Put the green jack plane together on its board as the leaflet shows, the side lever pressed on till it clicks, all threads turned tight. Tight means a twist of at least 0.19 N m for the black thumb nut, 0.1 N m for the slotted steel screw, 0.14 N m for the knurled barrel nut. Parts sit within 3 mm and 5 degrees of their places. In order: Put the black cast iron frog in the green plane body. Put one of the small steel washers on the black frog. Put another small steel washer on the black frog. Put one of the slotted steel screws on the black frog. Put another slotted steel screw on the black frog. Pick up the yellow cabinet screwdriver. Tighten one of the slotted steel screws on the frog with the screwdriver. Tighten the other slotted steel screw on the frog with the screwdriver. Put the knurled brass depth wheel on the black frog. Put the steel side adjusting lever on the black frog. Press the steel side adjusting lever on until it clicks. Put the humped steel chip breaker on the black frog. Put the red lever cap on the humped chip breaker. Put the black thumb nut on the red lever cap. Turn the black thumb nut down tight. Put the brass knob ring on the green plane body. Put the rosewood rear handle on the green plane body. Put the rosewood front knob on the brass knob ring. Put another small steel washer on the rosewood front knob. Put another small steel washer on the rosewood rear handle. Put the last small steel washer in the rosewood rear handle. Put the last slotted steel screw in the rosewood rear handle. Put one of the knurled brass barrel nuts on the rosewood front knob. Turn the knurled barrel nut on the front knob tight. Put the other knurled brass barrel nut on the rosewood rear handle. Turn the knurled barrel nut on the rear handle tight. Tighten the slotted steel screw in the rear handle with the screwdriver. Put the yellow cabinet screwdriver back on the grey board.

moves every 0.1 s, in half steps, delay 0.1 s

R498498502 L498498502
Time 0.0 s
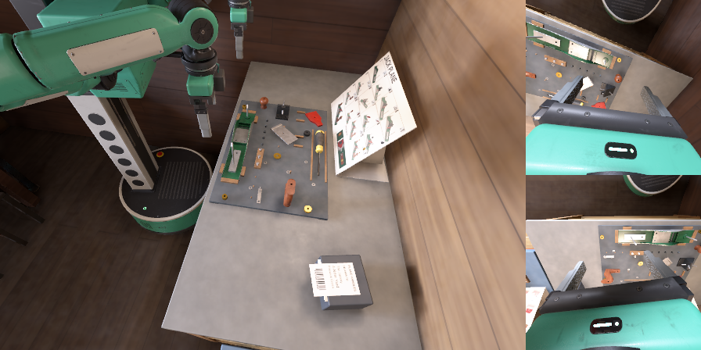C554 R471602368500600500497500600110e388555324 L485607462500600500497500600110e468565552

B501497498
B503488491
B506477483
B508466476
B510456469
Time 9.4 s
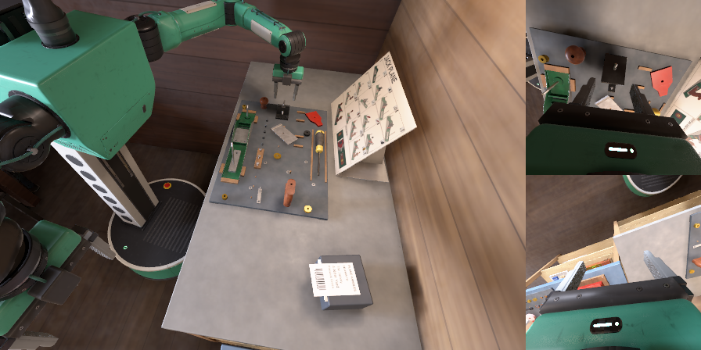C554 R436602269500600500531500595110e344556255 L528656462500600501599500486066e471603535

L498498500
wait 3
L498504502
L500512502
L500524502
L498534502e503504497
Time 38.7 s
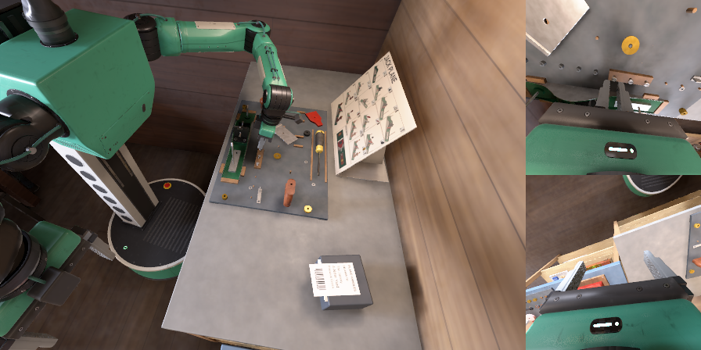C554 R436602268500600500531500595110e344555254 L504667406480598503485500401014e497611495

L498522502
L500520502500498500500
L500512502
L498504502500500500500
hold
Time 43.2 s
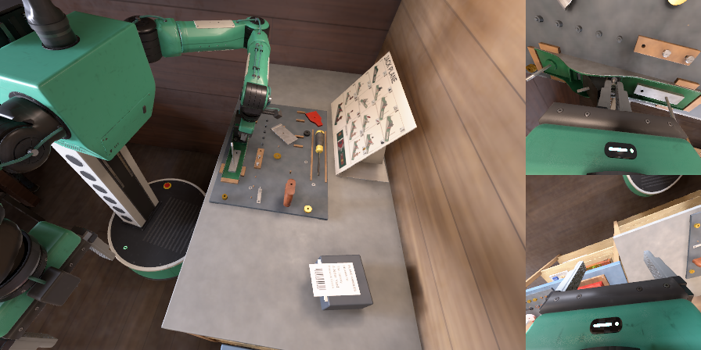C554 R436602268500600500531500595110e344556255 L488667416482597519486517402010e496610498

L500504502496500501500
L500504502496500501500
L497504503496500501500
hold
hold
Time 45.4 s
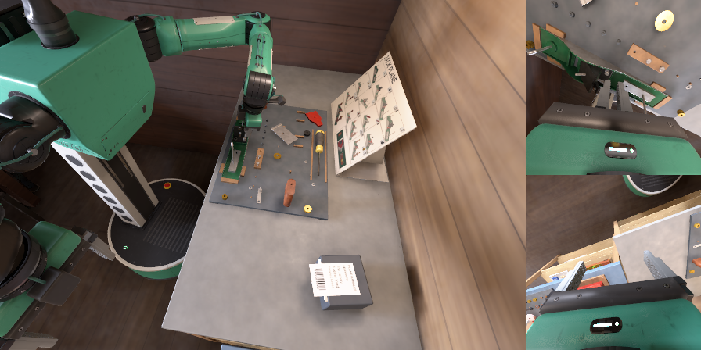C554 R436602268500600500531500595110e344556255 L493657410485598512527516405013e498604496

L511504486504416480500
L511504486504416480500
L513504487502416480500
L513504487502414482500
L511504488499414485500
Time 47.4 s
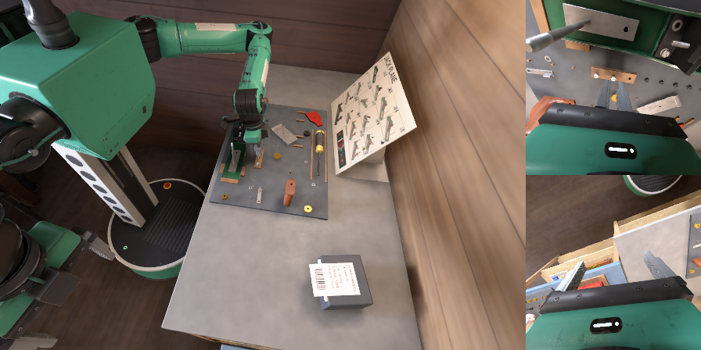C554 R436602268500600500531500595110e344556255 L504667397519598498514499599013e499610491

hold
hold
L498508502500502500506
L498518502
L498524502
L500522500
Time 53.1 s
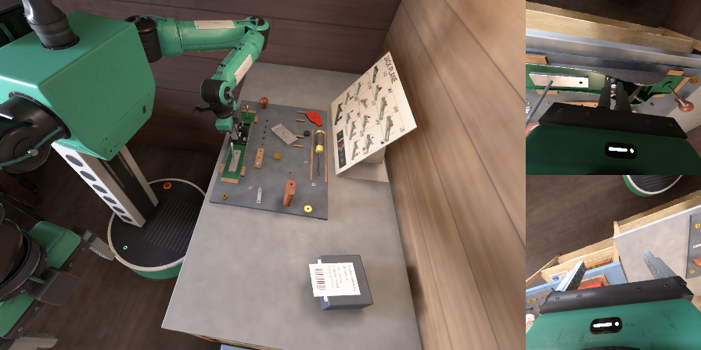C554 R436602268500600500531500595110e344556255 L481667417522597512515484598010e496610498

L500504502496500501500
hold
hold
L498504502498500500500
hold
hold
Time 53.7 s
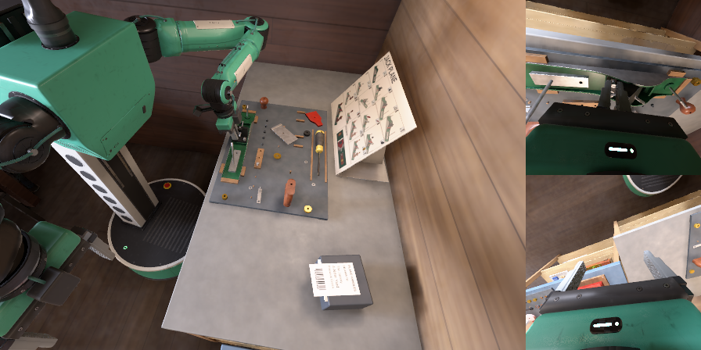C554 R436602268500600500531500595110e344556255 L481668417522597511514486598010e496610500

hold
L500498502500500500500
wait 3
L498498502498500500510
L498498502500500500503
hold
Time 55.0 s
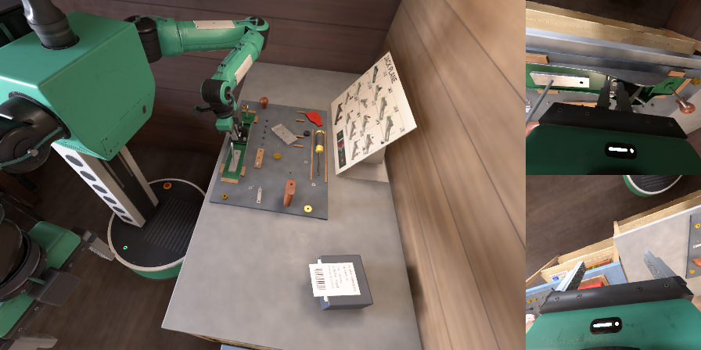C554 R436602268500600500531500595110e344556255 L481667417521597511514485598012e496610499

L486450489
L486442489500502500500
L490444492500504500500e507454485
Re504496501 L509458498502510502500e500444502
L534474501503520505500e493458521
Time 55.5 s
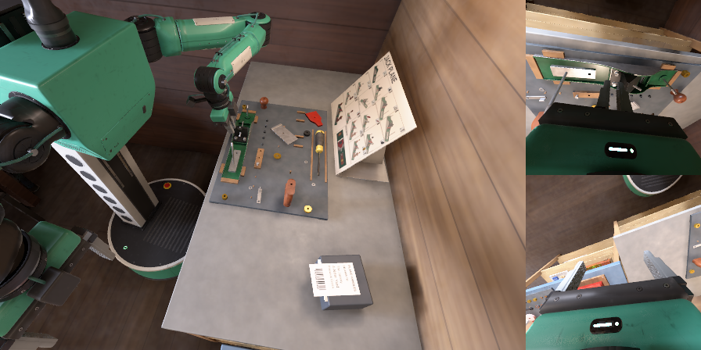C554 R436602268500600500531500595110e344556255 L478654414522597511517485597013e498599495

L565488504503534507500
L589494505504546509500
L605498505504552511500
L614500503504556511500
L618500503506558510500e497496505
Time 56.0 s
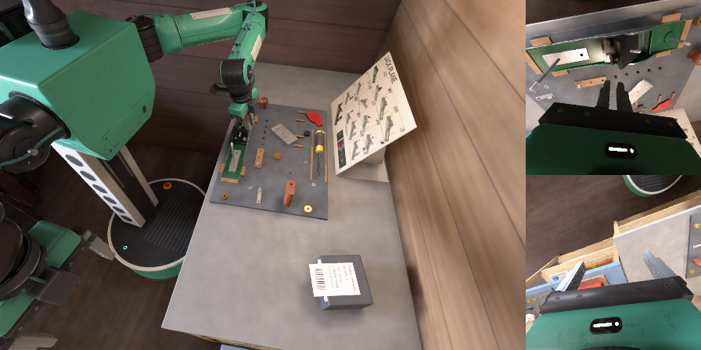C554 R436602269500600500531500595110e344556255 L497651414517598507549485586013e495598503

L618498505506558510500
L618498505504560509500
L620498506504560509500
L620500506506560510500
L618500503506560510500e522498445
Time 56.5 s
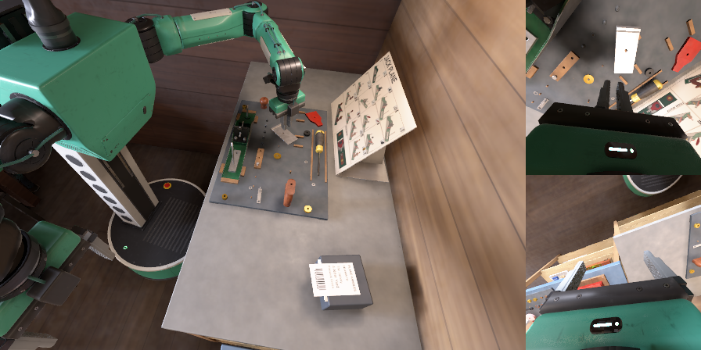C554 R436602269500600500531500595110e344556255 L530652415509599504588490546013e495598501

L614508503506558510500e522496439
L608520503504558509500
L579540503503548507500
L545556502501532504500e508538463
L516554501502520500500
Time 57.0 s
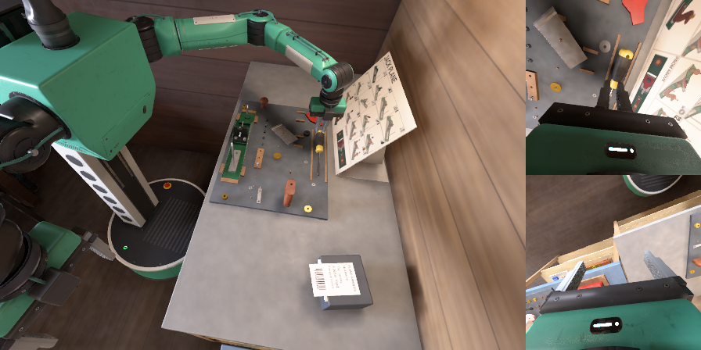C554 R436603268500600500531500595110e344556255 L561658416500600506600500492013e501602485

L502538502500510500500
L498518502500504500500
hold
L498500500
hold
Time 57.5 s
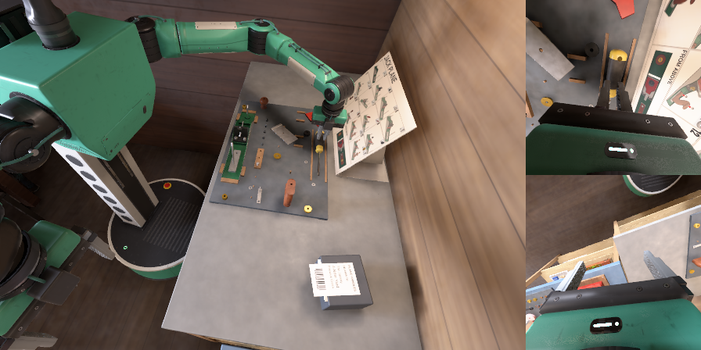C554 R436602269500600500531500595110e344556255 L562665417500600506599501485013e501605484

hold
L500506502500500498528
L500516502
L498530502498500500500
L500536502
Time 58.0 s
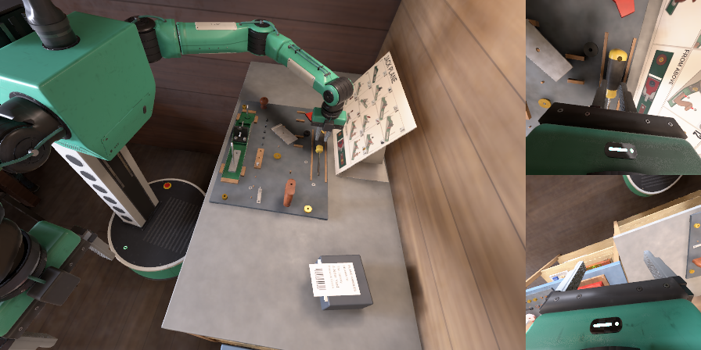C554 R436602269500600500531500595110e344556255 L562667417501600506599500485034e501606484

L499532504
L498520502
L498510502
hold
hold
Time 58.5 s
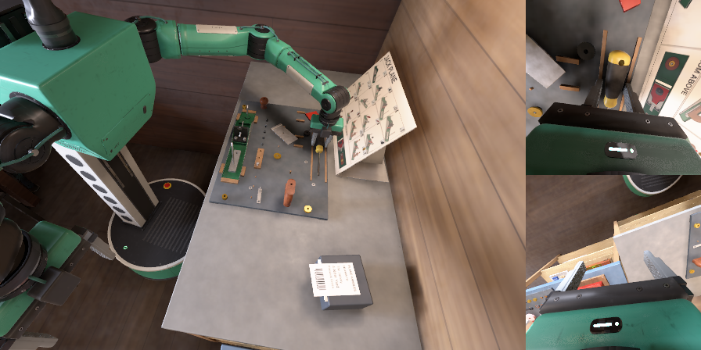C554 R436602269500600500531500595110e344556255 L562675417501600506599500485041e501610484

L498498502500500500460
hold
hold
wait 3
L500494502
L500484502
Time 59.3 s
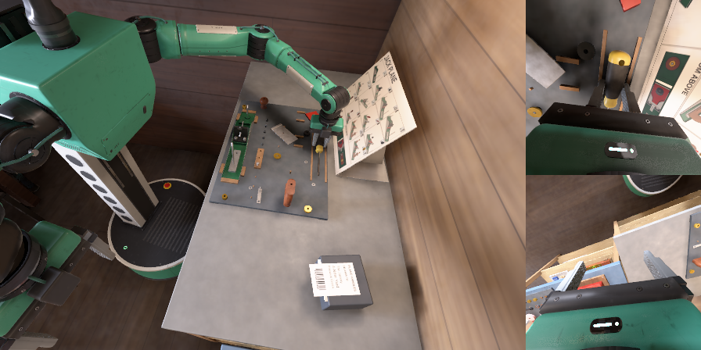C554 R436602269500600500531500595110e344556255 L562675417501600506599500485032e501610483

L498472502
L497454503499502496500
L496438501500508492500
L491434494506518481500e500462508
L483442486515528470500e498458510
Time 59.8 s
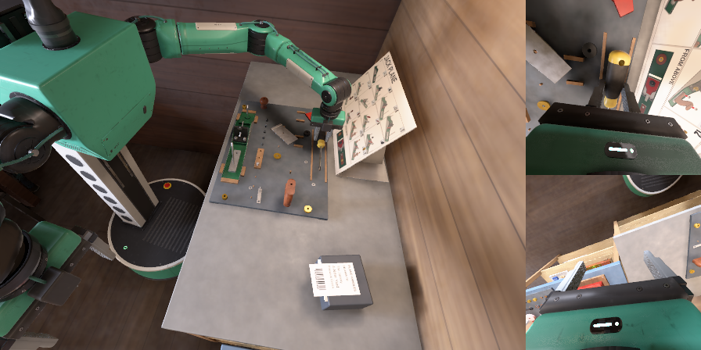C554 R436602269500600500531500595110e344556255 L562664416506600506598495480032e501603486

L473446474525538458500
L467446464533546450500
L462444457537550445500
L460442457537550443500
L460442457537550445500
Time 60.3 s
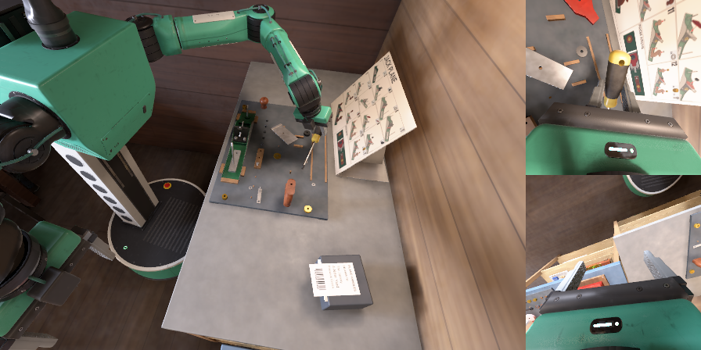C554 R436602268500600500531500595110e344556255 L555650408548585520576470443032e501594486

L459440454537550445500e501454467
L458438450537550443500
L456438447537548445500
L454438447537548445500
L452438448537548445500
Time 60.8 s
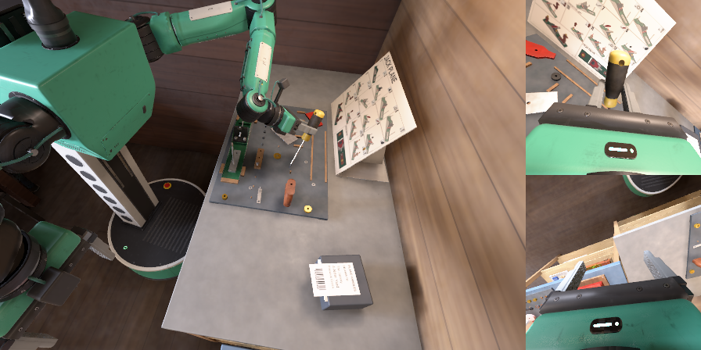C554 R436602268500600500531500595110e344556255 L544634394591541509522471407032e501582478

L456446456531542452500
L463456463525536460500e491458477
L475470474518524473500e494470482
L485482486510514484500e496486491
L493490494
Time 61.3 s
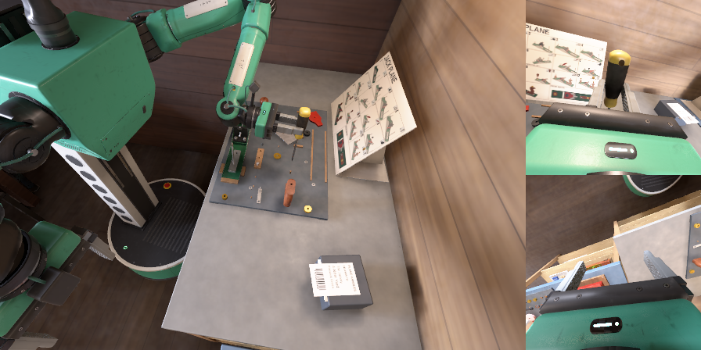C554 R436602268500600500531500595110e344556255 L533621382598502479479499402032e499570470

L498496500500502498500
hold
hold
L497498503
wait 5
R498496502500502498500
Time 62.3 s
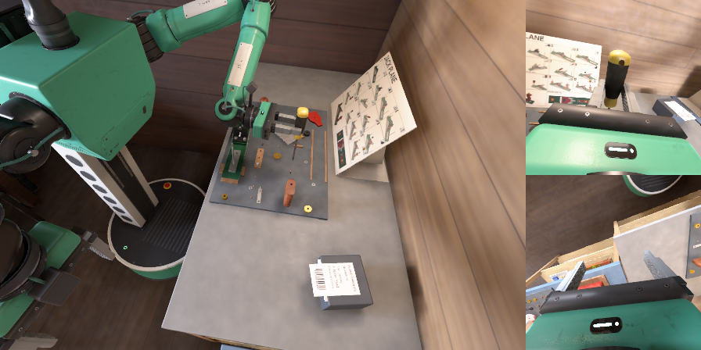C554 R436602268500600500531500595110e344556255 L533620381597501477477500403032e498570470

R498494500501504494500
R498494500502506492500
R498494498502506492500
R498492498502508492500e490506498
R500490498502510490500e486508499
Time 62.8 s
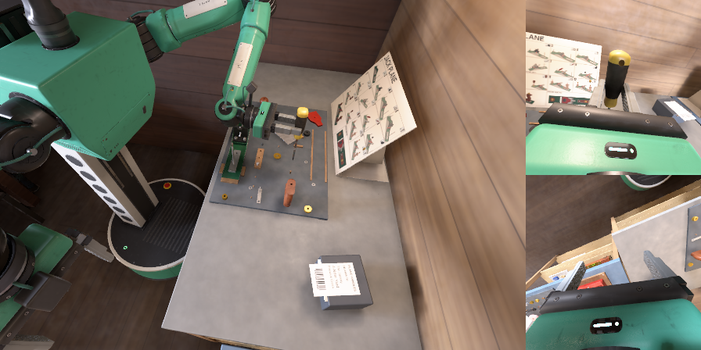C554 R436601267507600502536496593110e341559254 L533620381597501477477500403032e499570470

R500490498503510486500e484518497
R501490496503512484500e480524496
R501488496505514485500e483526494
R503486497508514483500e485530493
R507486497508514481500e483532492
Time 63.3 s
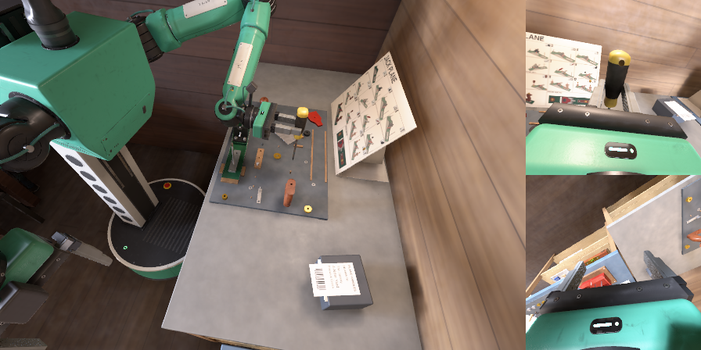C554 R437599266520598505544487589110e337565253 L533620381597501477477500403032e498570470

R508484500509514479500e483532494
R510484502509514479500
R510482502509514477500
R514478503511514476500e492548490
R517476506513514476500e496544491
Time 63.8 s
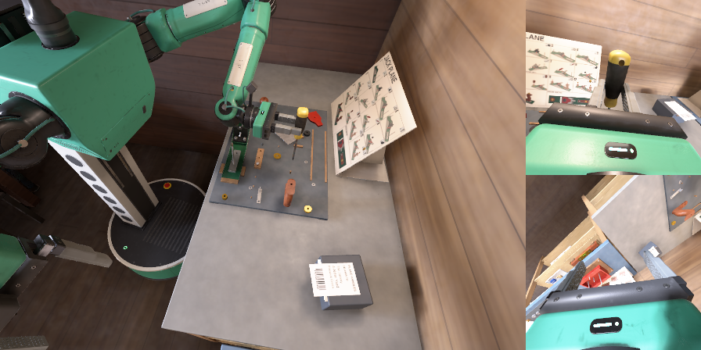C554 R440595265540591510551469580110e332577250 L533620381597501477477500403032e499570470

R520474511515514477500e503548488
R523470515516512475500e509550488
R527466518516510473500e513548488
R528462522518508473500e519552486
R528458529520508474500e530548484
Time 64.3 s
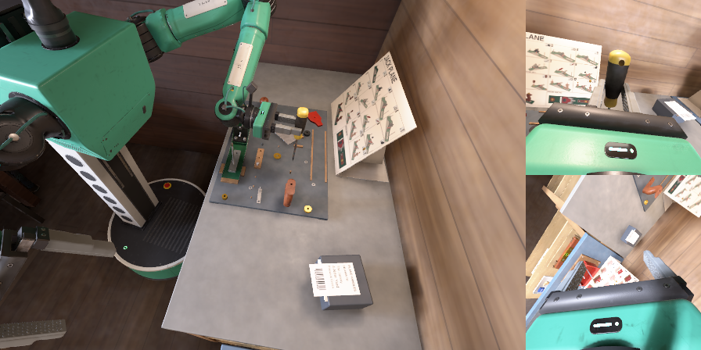C554 R447587268562577517550445567110e333590247 L533620381597501477477500403032e499570470

R530452533520506474500e536546485
R533446538520504474500e544546485
R531442544520502474500e551542484
R532436550520500476500e556532488 Le499500496
R531432556520496476500e564526487
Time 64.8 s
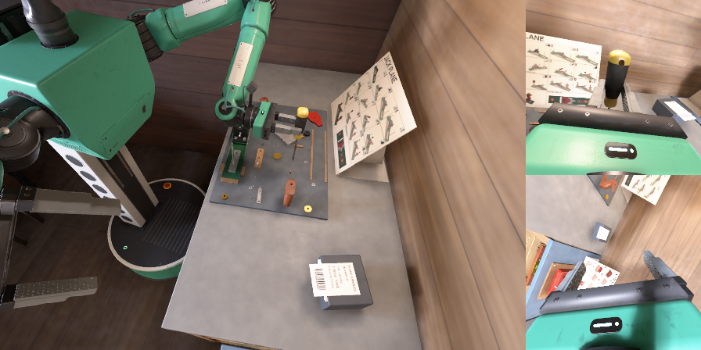C554 R456573278579555527536423552110e343602244 L533620381597501477477500403032e499570470

R533424565524494477500e576520488
R539430566526494483500e586514490
R551444565530492492500e599506495
R572462563536490506500e619504499
R590488559536490520500e629496510
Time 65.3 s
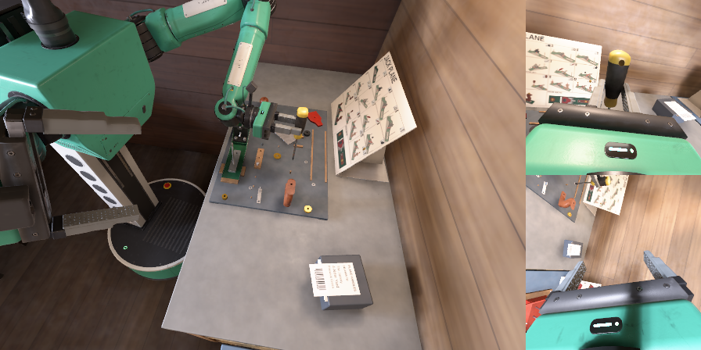C554 R467556294582536544523408532110e365606241 L533620381597501477477500403032e498569470

R600510559534490532500e631494519 Le502504500
R601528561528492539500e623486527
R601542569523494544500e623486535 Le500502498
R595546578516494547500e618480542
R588550585510496547500e612474549 Le500502502
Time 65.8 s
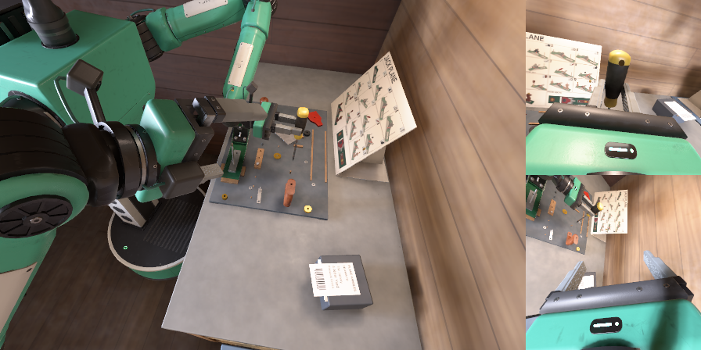C554 R498564313560550562558419509110e406602250 L533621381597501477477500403032e499570470

R582550592506498546500e606468556 Le500504500
R573552596500500545500e599466563
R563552596494502544500e595462570
R555550596491504543500e586458574
R547548592487508540500e577456576
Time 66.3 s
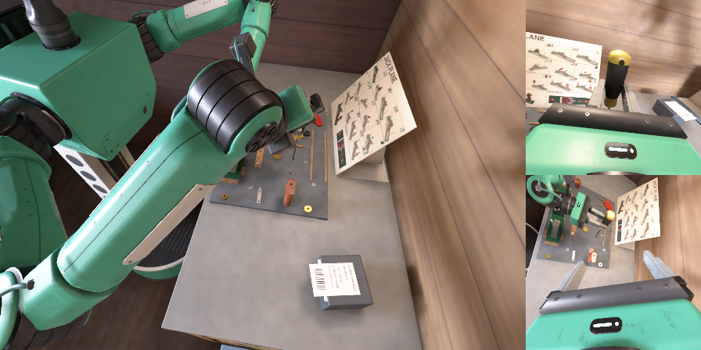C554 R518578339533571562587451510110e433591268 L533620381597501477477500403032e498570470

R538546586484510535500e571458579
R531542581483510533500e562458581
R525540573481512529500e554462579
R522534568478512526500e546460582
R517530561476514523500e539458582
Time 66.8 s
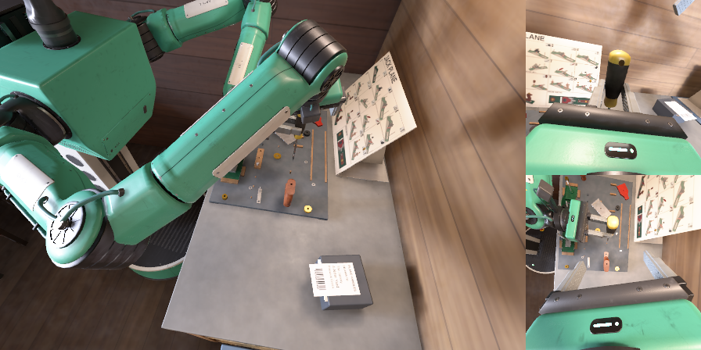C554 R527589359515587547598479506110e446582285 L533620381597501477477500403032e498570470

R513526554477514520500e537466582
R508522547478514516500e530468576
R506518540477516513500e523470573
R504512536477516509500e519472570
R503508531480514508500e516476567
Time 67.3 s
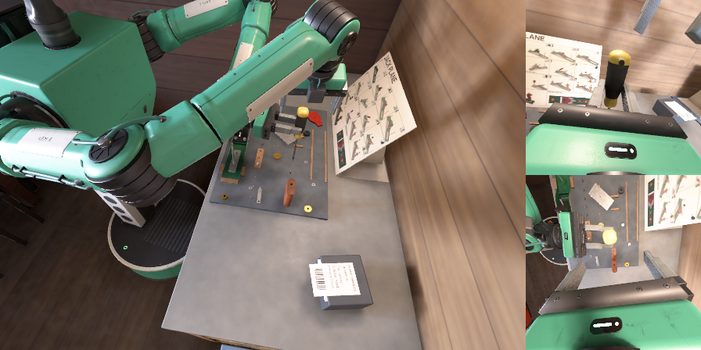C554 R530596372504597525600497495110e454572306 L533620382597501477477500403032e498570470

R502506527480512506500e513480562 L498498500
R501504523483512504500e510484557
R500500518485512503500e507486551
R499500516485510503500e506490548
R497498514487510501500e505490542
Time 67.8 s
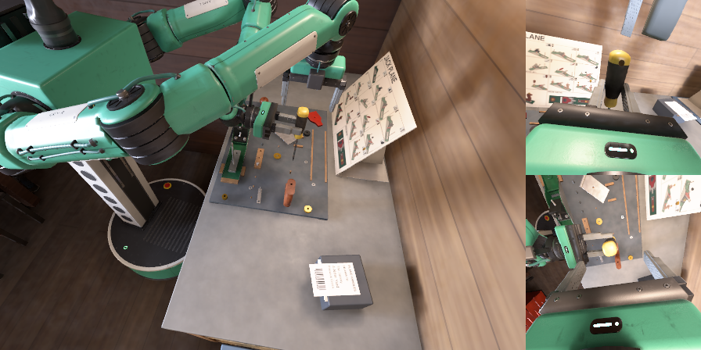C554 R532598379501600508599501483110e457566321 L533620382597501477477500403032e498570470

R498498510490508500500e505494534
R497498505492506500500e502496527
R497498503496504501500
R497498503498502500500
hold
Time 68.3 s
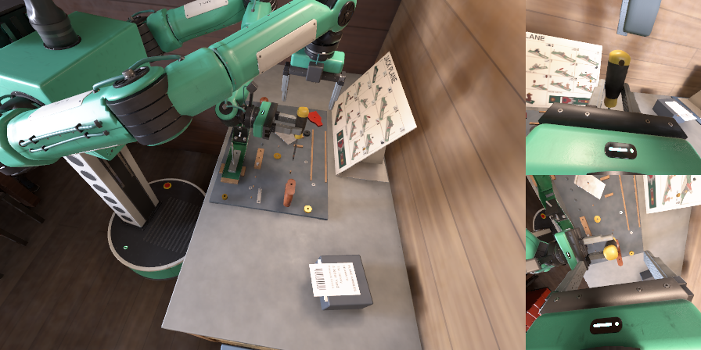C554 R532598382500600501597501477110e457563329 L533620382597501477477500403032e498570470

hold
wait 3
R493496496
hold
hold
hold
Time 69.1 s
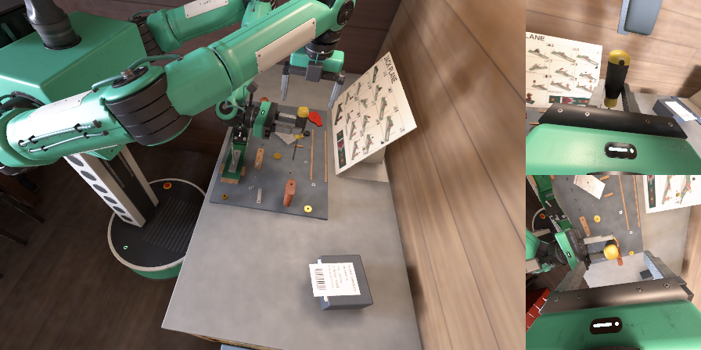C554 R531598382500600501597500477110e457563328 L533620382597501477477500403032e498570470

R494508501498500500460
R493518503498500500460
R493532503500500500460
R491544502500500500469
R494550501
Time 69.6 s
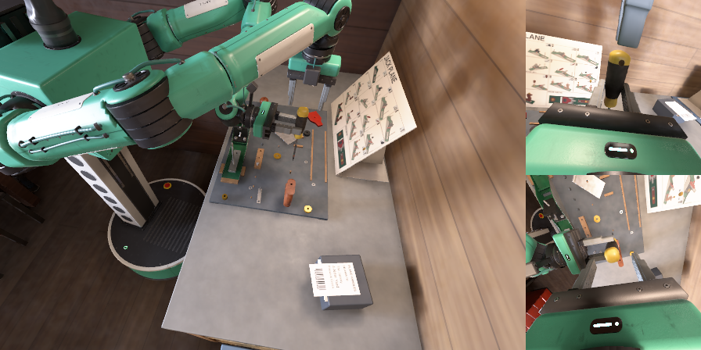C554 R531603382500600500597500477049e458566326 L533620382597501477477500403032e498570470

R496548499
R497538497
R497524497
R496510499
hold
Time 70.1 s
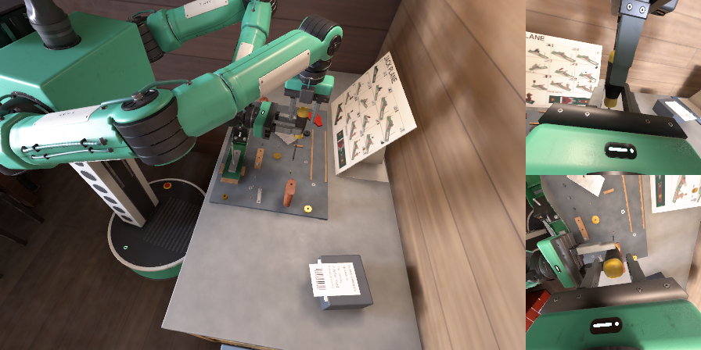C554 R531614382500600500597500477047e459570323 L533620382597501477477500403032e498570470

hold
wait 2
R496498499500500500460
R496498499500500500460
R496498499500500500461
hold
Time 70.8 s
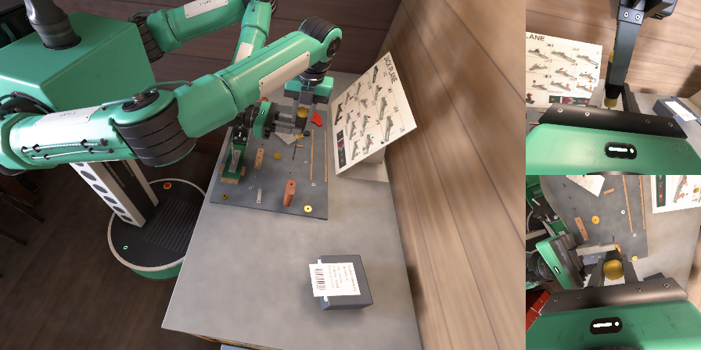C554 R531614382500600500597500477029e459570324 L533620382597501477477500403032e498570470

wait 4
L498498500500500498515
hold
hold
hold
L492498500
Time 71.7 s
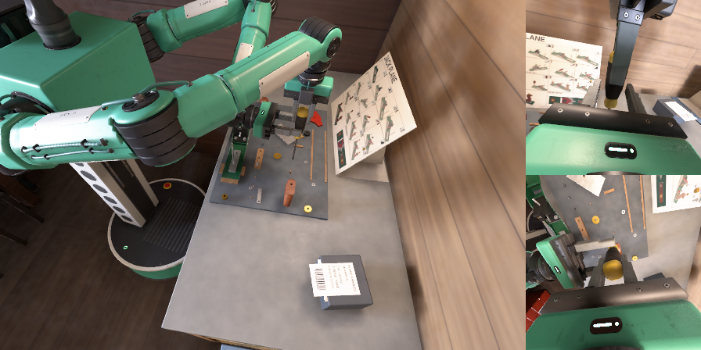C554 R530614382500600500597500477028e459570324 L533620382597500477477500403047e498570470

L481498504
L473502519498496508500
L468508542494490519500
L481518569489482532500
L506530595483472548500
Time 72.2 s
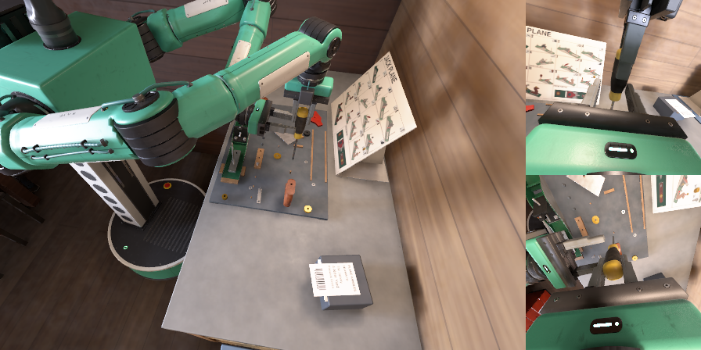C554 R530614382500600500597500477028e459570324 L528622388598509481482495402047e498571478

L523538611479466559500e477518614
L525540620478464565500e464516617
L522538622479462567500
L519538617480462565500
R494496499500496500500 L518538614478462565500
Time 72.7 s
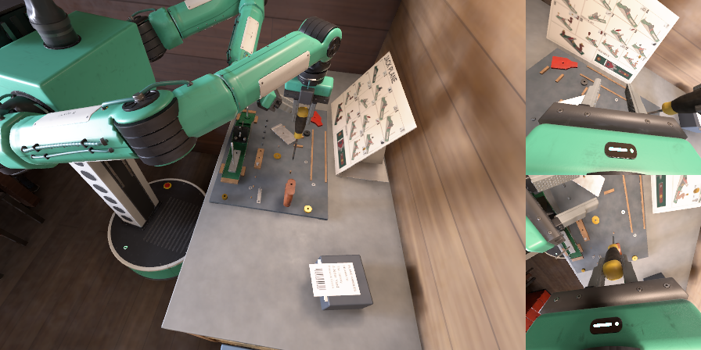C554 R530614383500600500597500477028e459570323 L534633420579561505524477406047e488577510

R489496504500490500500 L516538612477462567500
R479498512500478500500 L512534611479464567500e457524566
R469498520500462500500 L511532607480464565500e464522552
R457496529502446500500 L510526596481466559500e476522534
R447496537502432500500 L507520579483472550500e485518521
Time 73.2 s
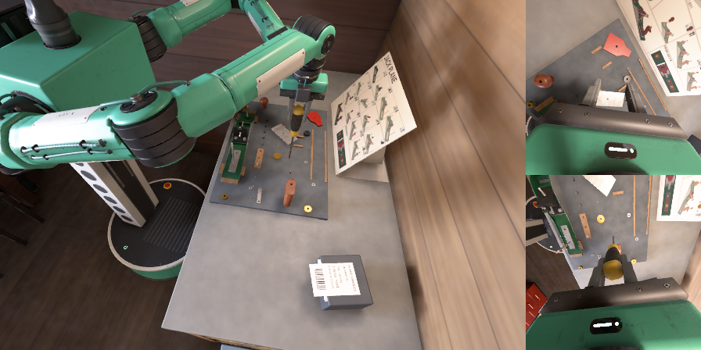C554 R527614385500600499600500495028e458569322 L538642448531595508563485424047e477583526

R440498542500422500500 L505512561488478536500
R437498544500420502500 L502508537493486523500
R437496546500420502500 L498504518497494512500
R437496546500420502500 L499500506499498504500
R437496546500420500500
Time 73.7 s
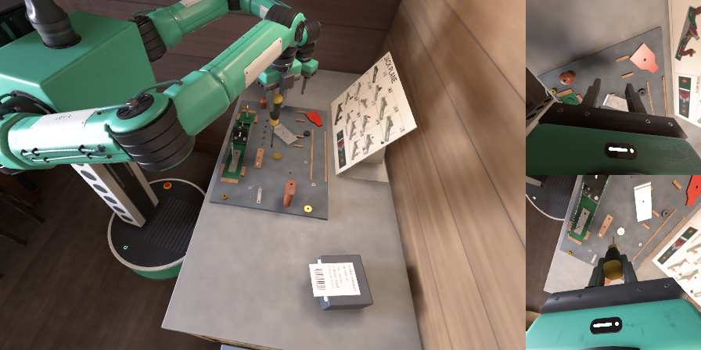C554 R511614397501600500579500562028e458570321 L540646463501600500578500438047e475587530

R437496546502420500500
R437498544502422502500
R437500546500420502500
R448512542500434500500
R461534537500456500500e509518523
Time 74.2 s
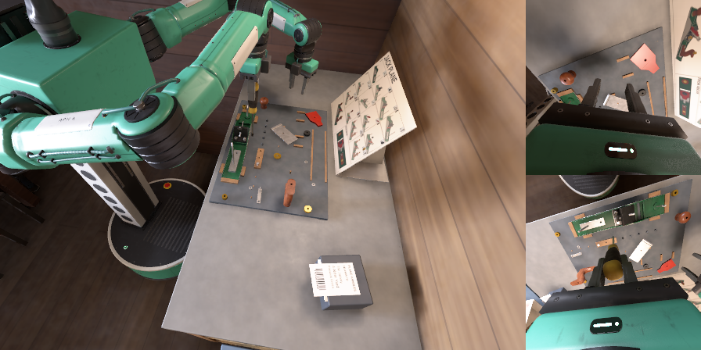C554 R494614410500600500514500599028e460572324 L540646463500600500578500438047e475587530

R474542527500476500500
R486534515
R492518507
R496506501
hold
